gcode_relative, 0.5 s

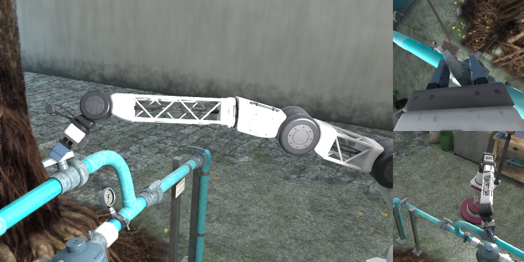R 1138 582 1215, 42 54 -73, 54 -80 -27, 43. Camera 339 1530 1742, 33 -88 -34, -93 -37 6

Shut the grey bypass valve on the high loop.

G91 G1 X1.0 Y-4.4 Z-0.8 A-5.7 B-0.8 C-18.3 S29.7
